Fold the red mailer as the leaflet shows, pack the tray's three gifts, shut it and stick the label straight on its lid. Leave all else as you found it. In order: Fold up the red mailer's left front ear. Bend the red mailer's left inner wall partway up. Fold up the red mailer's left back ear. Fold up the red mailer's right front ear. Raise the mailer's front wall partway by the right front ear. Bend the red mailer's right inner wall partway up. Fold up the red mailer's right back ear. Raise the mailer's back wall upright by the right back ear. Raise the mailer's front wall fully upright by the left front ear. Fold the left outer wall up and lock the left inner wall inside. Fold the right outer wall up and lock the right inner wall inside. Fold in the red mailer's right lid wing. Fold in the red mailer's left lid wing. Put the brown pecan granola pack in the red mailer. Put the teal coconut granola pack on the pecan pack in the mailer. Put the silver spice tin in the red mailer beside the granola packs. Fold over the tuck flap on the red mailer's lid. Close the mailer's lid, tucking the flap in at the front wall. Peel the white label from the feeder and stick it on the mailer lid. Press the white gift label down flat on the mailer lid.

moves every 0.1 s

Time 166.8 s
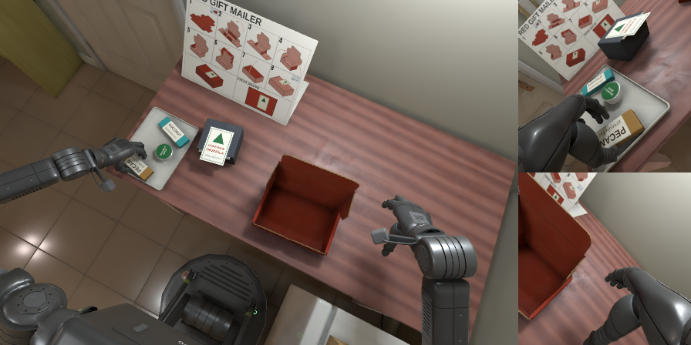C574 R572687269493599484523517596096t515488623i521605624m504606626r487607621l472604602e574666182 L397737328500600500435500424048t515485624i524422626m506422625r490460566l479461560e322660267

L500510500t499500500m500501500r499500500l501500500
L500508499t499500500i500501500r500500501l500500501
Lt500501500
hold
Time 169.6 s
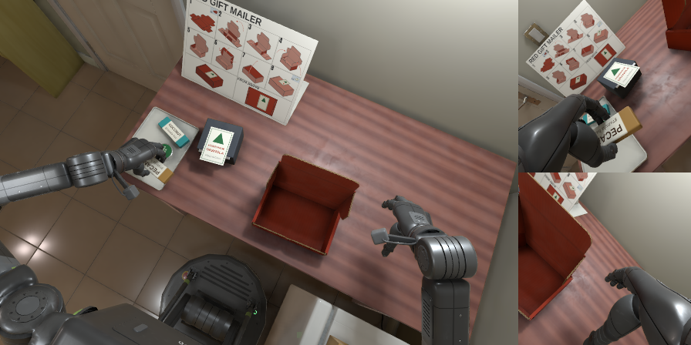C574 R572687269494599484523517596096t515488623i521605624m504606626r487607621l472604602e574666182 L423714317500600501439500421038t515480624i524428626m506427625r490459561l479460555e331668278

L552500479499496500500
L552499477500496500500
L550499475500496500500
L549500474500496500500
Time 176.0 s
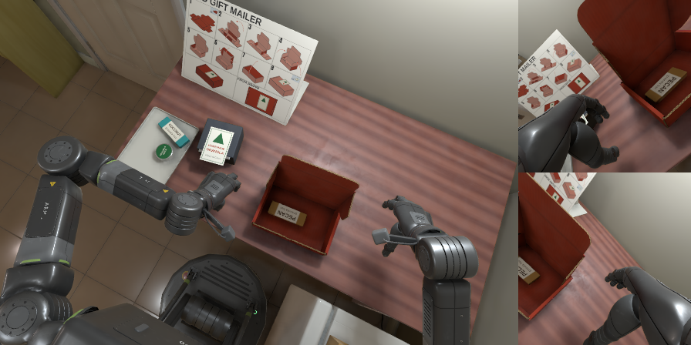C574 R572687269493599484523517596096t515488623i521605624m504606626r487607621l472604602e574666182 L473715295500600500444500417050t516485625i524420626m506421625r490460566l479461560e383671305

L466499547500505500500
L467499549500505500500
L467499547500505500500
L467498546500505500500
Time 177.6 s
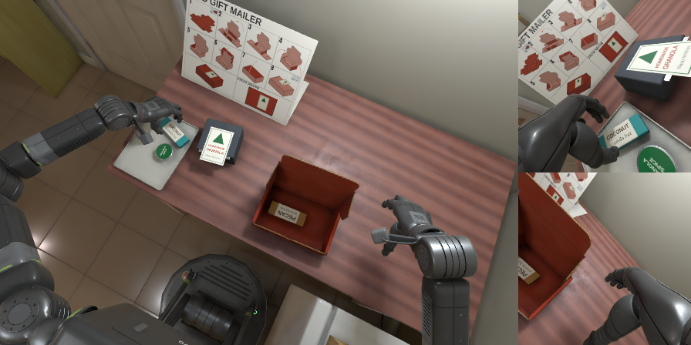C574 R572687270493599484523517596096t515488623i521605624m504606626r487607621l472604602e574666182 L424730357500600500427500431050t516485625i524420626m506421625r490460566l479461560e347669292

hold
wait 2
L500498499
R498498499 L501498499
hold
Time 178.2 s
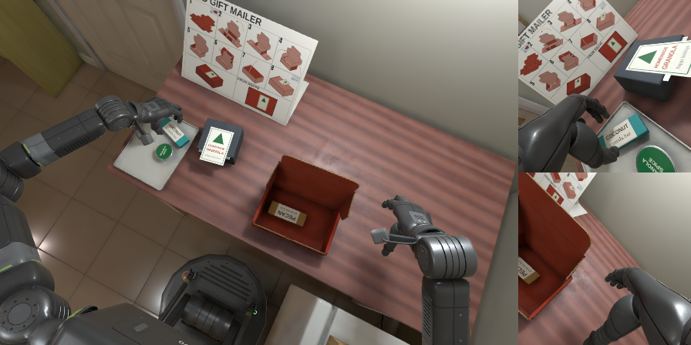C574 R572687269493599484523517596096t515488623i521605624m504606626r487607621l472604602e574666182 L425730357500600500427500431050t516485625i524420626m506421625r490460566l479461560e347669292

R499498499
hold
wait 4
L500510498
L500522497
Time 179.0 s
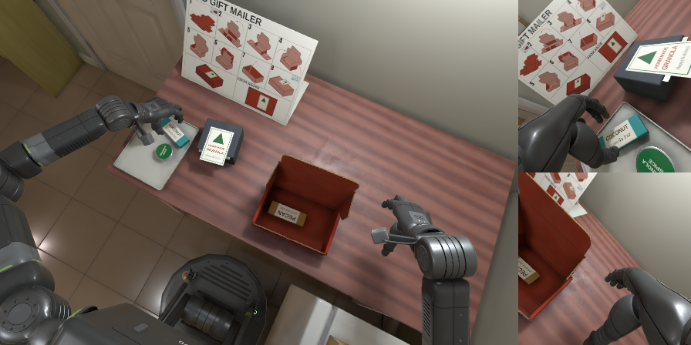C574 R572687269493599484523517596096t515488623i521605624m504606626r487607621l472604602e574666182 L425731357500600500427500431050t516485625i524420626m506421625r490460566l479461560e347669292

L500527497500501500500
L500524498
L499514499
hold
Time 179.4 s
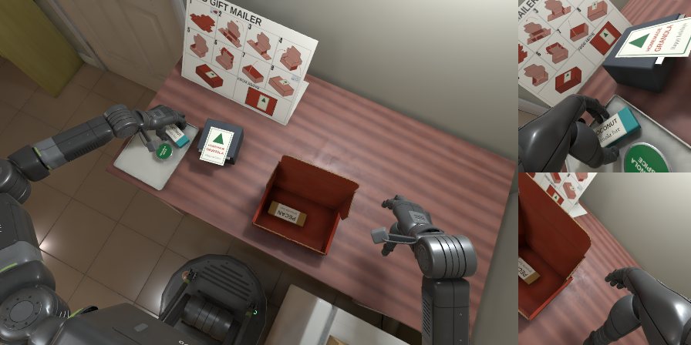C574 R572687270493599484523517596096t515488623i521605624m504606626r487607621l472604602e574666182 L425741356500600500427500432050t516485625i524420626m506421625r490460566l479461560e348673292

hold
Lt499497500i500503500m500503500
Lt499495500i500505500m500505500
Lt500495500i500505500m500505500
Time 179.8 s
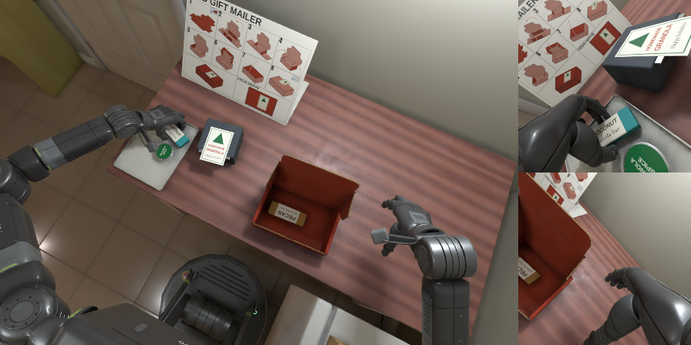C574 R572687269493599484523517596096t515488623i521605624m504606626r487607621l472604602e574666182 L425741356500600500427500432043t515482625i524424626m506425625r490460566l479461560e348673292

L500499499t500496500i500506500m500505500
Lt500496500i500506500m500505500
Lt500501500i500503500m500501500
Lt501495499i499502499m500501499r500500499l500500499
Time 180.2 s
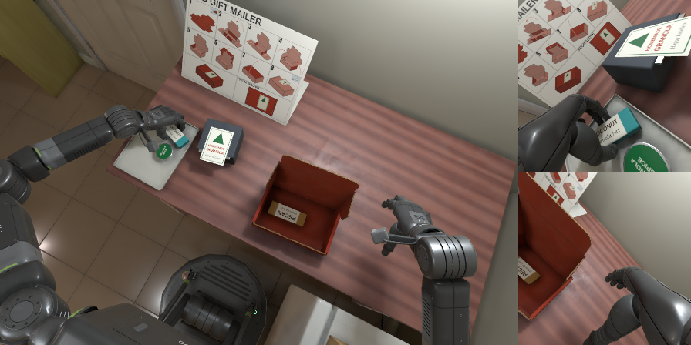C574 R572687269493599484523517596096t515488623i521605624m504606626r487607621l472604602e574666182 L425741356500600500427500432039t515482625i524428626m506427626r490460566l479461560e348673292

Lr500500497l500500498
Lt501493499i500502499m500503499l500500497
Lt500494499i500503499r500500497
Li500504500l500499498
Lr500499498
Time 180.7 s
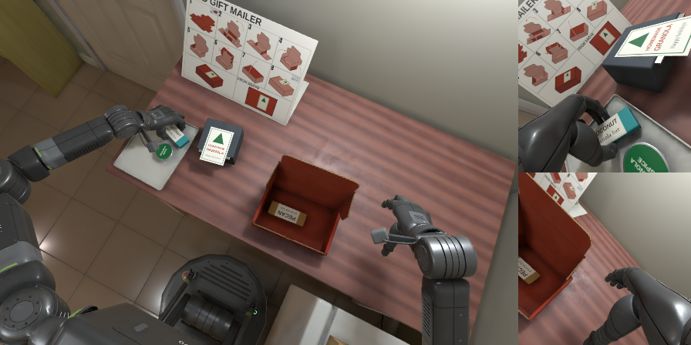C574 R572687270493599484523517596096t515488623i521605624m504606626r487607621l472604602e574666182 L425741356500600500427500432037t515480624i524428626m506427625r490460562l479461556e348673292

hold
hold
hold
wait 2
L500484499
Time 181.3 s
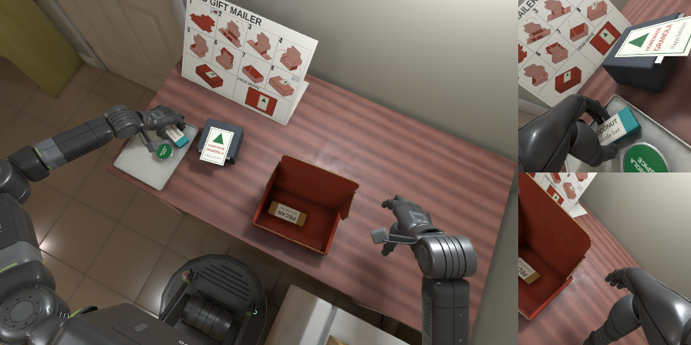C574 R572687270493599484523517596096t515488623i521605624m504606626r487607621l472604602e574666182 L425741356500600500427500432037t515480624i524428626m506428625r490459561l479460556e348673292

L502467498
L509454496
L516450491e501483504
L524453482500499500500
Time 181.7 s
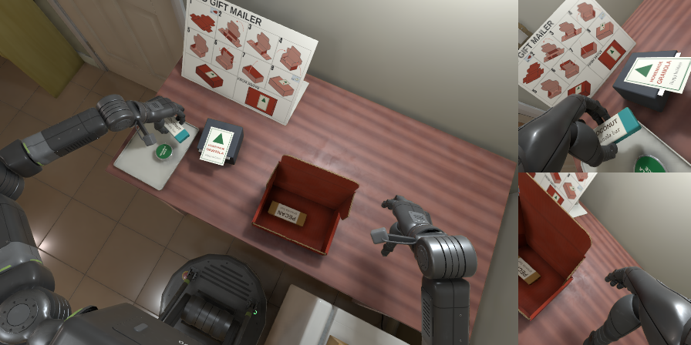C574 R571687269493599484523517596096t515488623i521605624m504606626r487607621l472604602e574666182 L430722354500600500427500432037t515480624i524428626m506428625r490459561l479460556e347668293

L529462473500497500500
L533477463500496500500
L533490457500495500500
L534497453500494500500
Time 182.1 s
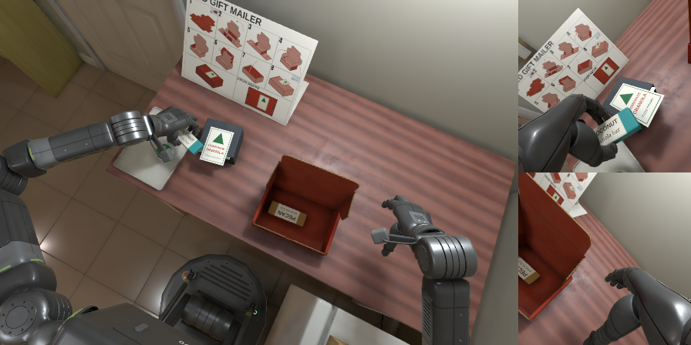C574 R572687269493599484523517596096t515488623i521605624m504606626r487607621l472604602e574666182 L442714340500600501431500428037t515480624i524428626m506428625r490459561l479460556e350665295

L533499452500494500500e520502511
L533500452499494500500
L532500452499494500500
L531499452500494500500
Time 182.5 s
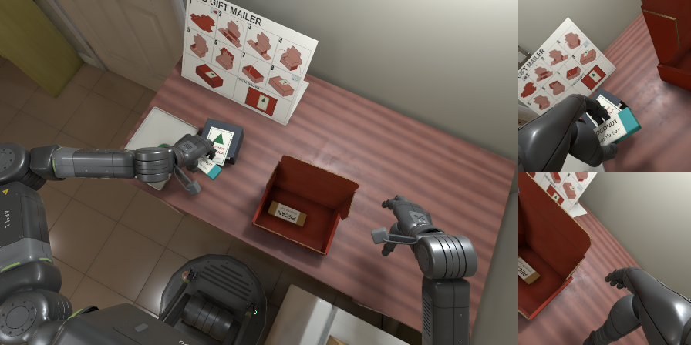C574 R572687270493599484523517596096t515488623i521605624m504606626r487607621l472604602e574666182 L457714318499600500438500421037t515480624i524428626m506428625r490459561l479460556e360667300

L531500451500495499500
L531500451500495499500e545508512
L531500451499494500500e553507511
L533500454499494500500e559507508
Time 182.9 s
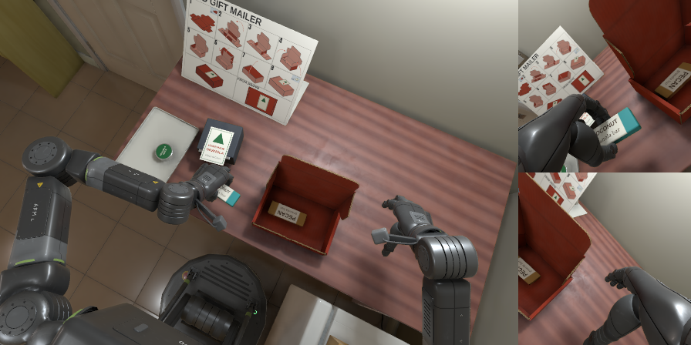C574 R572687269493599484523517596096t515488623i521605624m504606626r487607621l472604602e574666182 L470715298500600500445500417037t515480624i524428626m506428625r490459561l479460556e379671305

L537501456500494500500e565508504
L542501463500494500500e569507498
L546502468500494500500e568507493
L549503474500494500500e565506487
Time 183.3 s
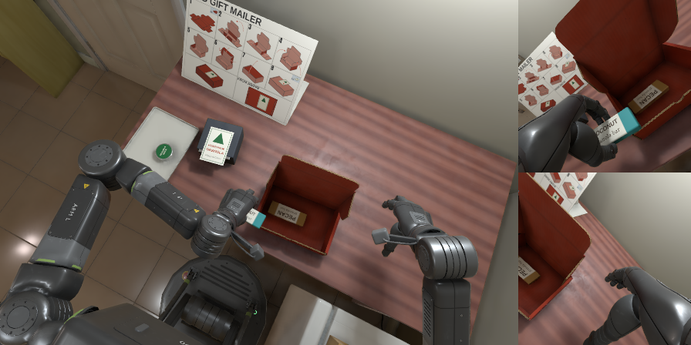C574 R572687269493599484523517596096t515488623i521605624m504606626r487607621l472604602e574666182 L489716283500600500453500412037t515480624i524428626m506428625r490459561l479460556e407674304

R498498499 L551502478500495500500e562504482
L551502481500495500500e558502478
L550504485500494499500e553500476
L542507506500496499500
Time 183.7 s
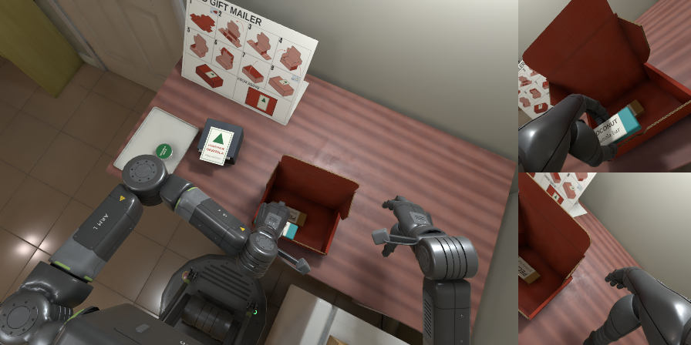C574 R572687269493599484523517596096t515488623i521605624m504606626r487607621l472604602e574666182 L511718276499600500460500408037t515480624i524428626m506428625r490459561l479460556e431675295

L532512527500498499500
L518526532
L507539523
L500541512
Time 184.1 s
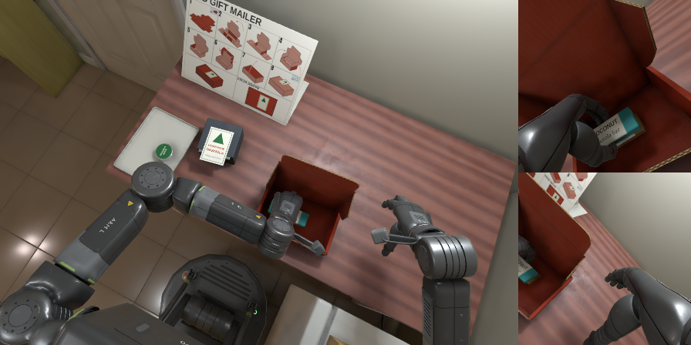C574 R572687270493599484523517596096t515488623i521605624m504606626r487607621l472604602e574666182 L518731286499600500461499408037t515480624i524428626m506428625r490459561l479460556e434679292

L498532504t501496500i500502500m500502500e498514496
L498517500t500499500i500501500m500501500
Lt500501500i500499500m500499500
Lt500501500
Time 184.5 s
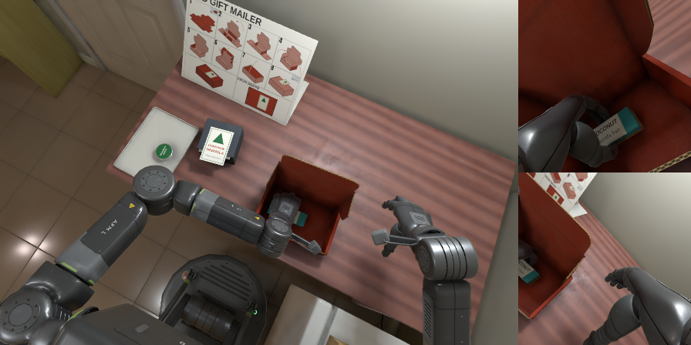C574 R572687269493599484523517596096t515488623i521605624m504606626r487607621l472604602e574666182 L518737287500600500461500408039t515481625i524427626m506427625r490459561l479460556e433683291

Lt500502500i500498500m500498500
Lt500502500i500497500m500497500
Lt500505500i500493500m500494500r500500501l500500501
Lt500505500i500493500m500494500r500500502l500500502
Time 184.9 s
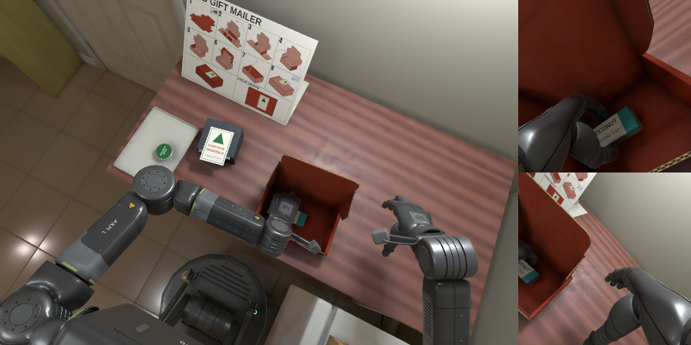C574 R572687269493599484523517596096t515488623i521605624m504606626r487607621l472604602e574666182 L518737287500600500461500408046t515484625i524423626m506423625r490459562l478460556e433683291

hold
Lm500498500r500500502l500500502
Lr500500502
Lr500500502
Ll501500501
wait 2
Ll500501501
hold
L498500500
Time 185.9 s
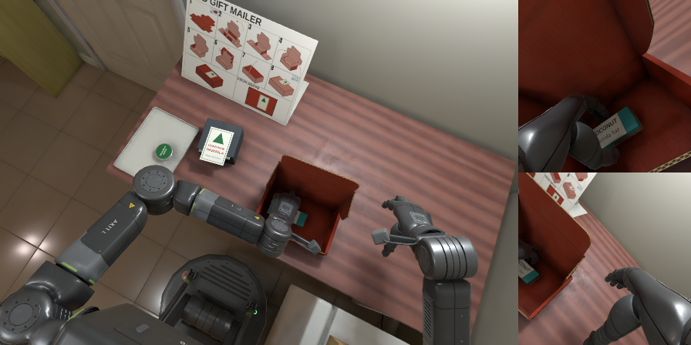C574 R572687269493599484523517596096t515488623i521605624m504606626r487607621l472604602e574666182 L518737287500600500461500408054t515488625i524418626m506419625r490459566l479461560e433683291

hold
L498499499
hold
hold
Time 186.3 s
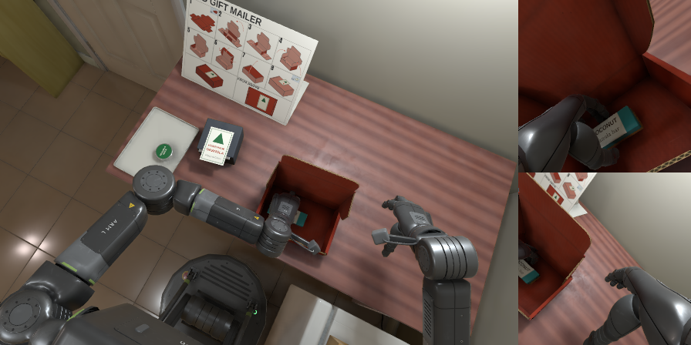C574 R572687269493599484523517596096t515488623i521605624m504606626r487607621l472604602e574666182 L518737287500600500461500408054t515488625i524418626m506419625r490459566l479461560e433683292

hold
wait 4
L498484499
L497468496t500503500i499498500m500497500
L493457489t500508500i499492500m500492500
